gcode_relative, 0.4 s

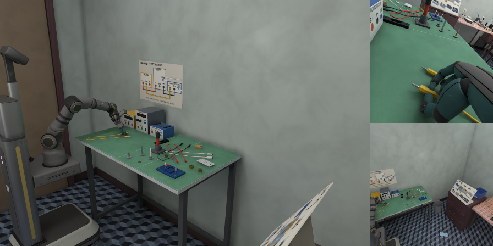R 488 -165 4, 33 -21 -92, -55 -84 -1, 0, tips 15 30 89, 17 47 91, 5 37 57. Base. Camera -538 -1638 649, 71 64 -30, 67 -74 2

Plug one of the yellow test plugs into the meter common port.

G91 G1 X-0.7 Y0.4 Z20.5
M100 (thumb) -0.4 -7.2 4.4
M100 (index) -1.4 6.0 4.6
M100 (middle) 0.0 0.0 -1.4
